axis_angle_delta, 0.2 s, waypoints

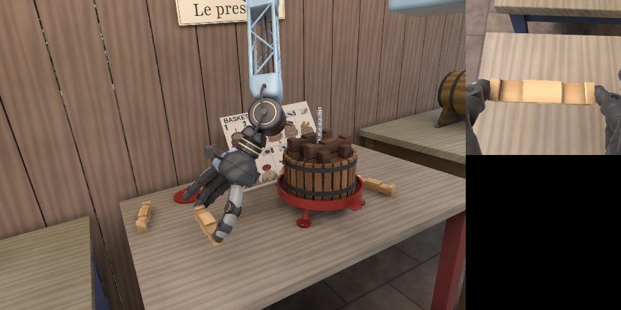R 548 132 144, 34 54 -77, 85 -53 0, 127, tips 0 -77 177, 30 100 174, 0 73 179, -30 99 175. Camera 120 602 525, 55 -76 -34, -83 -55 -9

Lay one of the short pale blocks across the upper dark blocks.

position: -1.5 -4.2 3.2; rotation: 0.95 0.30 -0.02 0.7; gripper: 11.2; thumb: 0.0 3.5 0.2; index: 0.0 -0.3 0.1; middle: 0.0 -5.2 -0.3; ring: 0.0 -0.2 0.0
